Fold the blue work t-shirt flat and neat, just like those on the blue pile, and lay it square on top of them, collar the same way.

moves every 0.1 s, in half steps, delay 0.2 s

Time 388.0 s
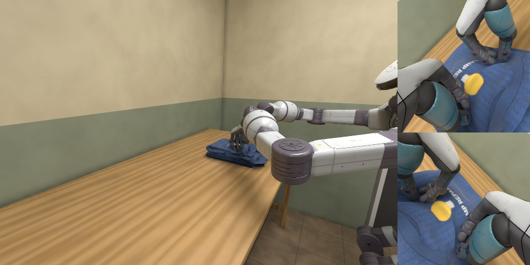C514 R581592560500600500401500515004t522546653i530570654m506570655e714554594 L563593528500600500553500415004t521454653i530430654m506430655e576556392

hold
R500502502e502492502
Le499492496
hold
R498500500 Li500500501
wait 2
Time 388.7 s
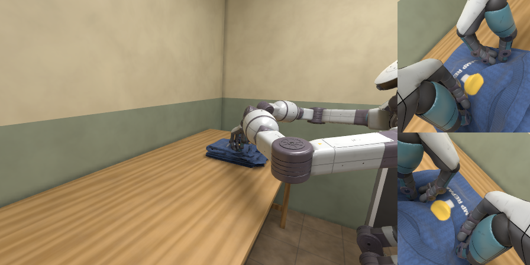C514 R581593561500600500401500515004t522546653i530570654m506570655e714553594 L563592528500600500553500415004t521454653i530430654m506430655e576555391

R500500500
hold
R505498497 L504498499
R509498493 L509494495i500499500
R514498490 L512492490
R516500486 L514494488i500500499
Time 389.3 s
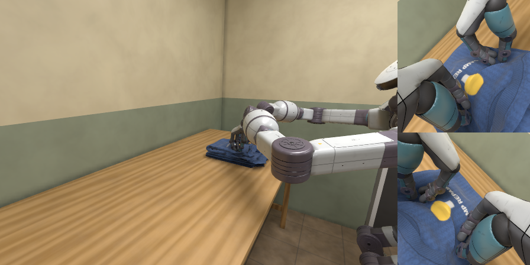C514 R581593560500600500401500515004t522546653i530570654m506570655e714553594 L563592527500600500553500415003t521454653i530430655m506430655e576555391

R519500485 L518496487
R519500485 L521498485500502500500
R521502483 L525500484
R525502482i500499500 L525502482
R525502482 L525502480
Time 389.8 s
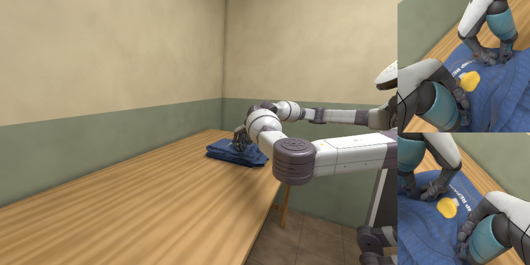C514 R585592557500600500401500515004t522546653i530571655m506570655e717554595 L567591524500600500552500415004t521454653i530430654m506430655e576555388

R525500484 L525500480
R523500483 L525500482
R523500485 L523502483
R520500487e514494504 L521504485e500496486
R518500487 L518504487500500498500e500494486
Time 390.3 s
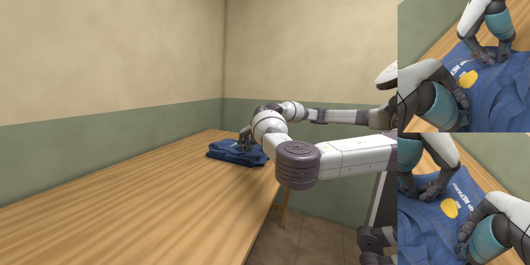C514 R592592552500600500401500515004t522546653i530570655m506570655e721554596 L574591519500600500552500415004t521454653i530430654m506430655e577556383

R514500490 L516504490
R511502492 L511502494
L505502497
hold
hold
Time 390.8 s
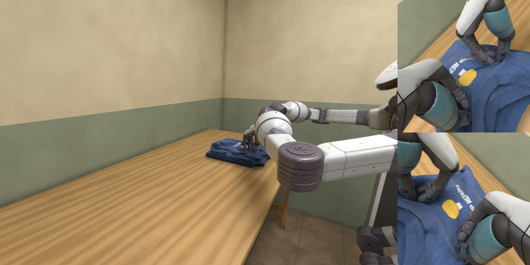C514 R596592549500600500401500515004t522546653i530570655m506570655e724554597 L579592516500600500552500415004t521454653i530430654m506430655e577555380

hold
R502500500i501499500
hold
hold
hold
hold
Ri499499499
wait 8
Ri500500501
hold
hold
hold
hold
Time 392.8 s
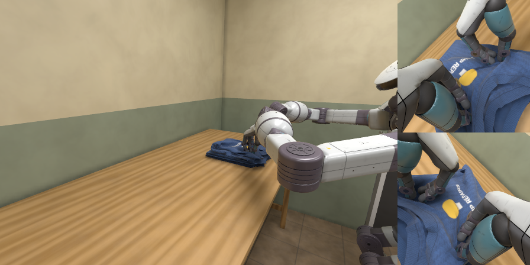C514 R597593549500600500401500515004t522546653i530570655m506570655e724554597 L579592516500600500552500415004t521454653i530430654m506430655e577555380

hold
Ri500500499
hold
R500494500 L500494500500498500500
R500484500500504500500 L500482500500496500500
R500472500500506500500 L498472498500494500500
R502464502502506500500 L498466498500494502500
R503458505502508500500 L497460495500492502500
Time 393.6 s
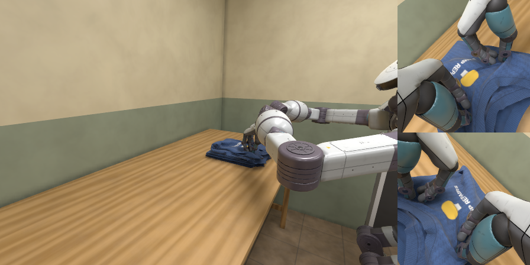C514 R597590549500600500401500517004t522546653i530570654m506570655e724553597 L579590516500600500554500416004t521454653i530430654m506430655e577555381

R505454507500510500500e498472502 L495456493500490500500
R507452509500512500500 L493452493498488500500
R511450510500512498500 L492450489498486500500
R514450512499514496500 L492452485498486498500e498468502
R518450517499516496500 L489450480496484497500
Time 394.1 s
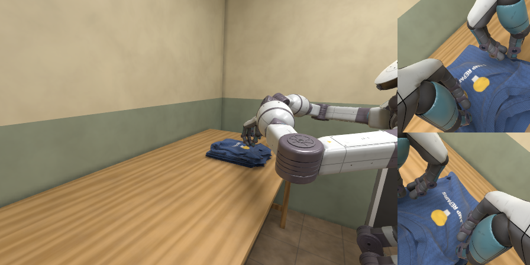C514 R598578551500600500403500526004t522546653i530570654m506570655e723547597 L578578514500600500561500421004t521454653i530430654m506430655e576550382

R523450522499518494500 L486450475494482497500
R526452524497518493500 L484454471495482495500
R528456525497518493500e514470504 L483458467495482495500
R530462525497516491500e510468502 L481460467493482495500
R530464525497516491500 L481464467493484495500
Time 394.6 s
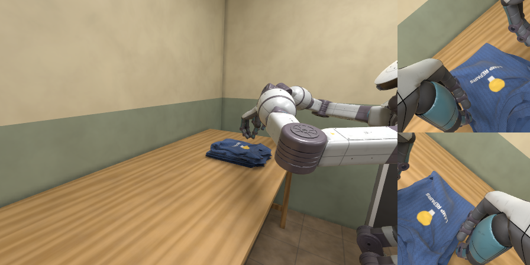C514 R604565556504600498409505540004t522546653i530570654m506570655e724541598 L574565507504600497573495432004t521454653i530430654m506430655e576542381

R528470525497516491500 L483468469495486493500
R527476522497514491500 L486476471495486493500
R522480518497510493500 L488480476495488495500
R514488512499508496500 L490488484496492497500
R507496505 L497494493
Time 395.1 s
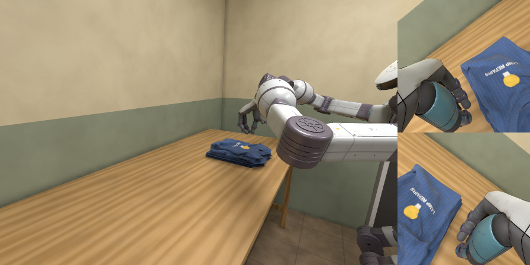C514 R612556562511599494416512553004t522546653i530570654m506570655e728535599 L570556498511599493582487444004t521454653i530430654m506430655e576537378

hold
R500500500
hold
hold
L493502509
L483504518e498496510
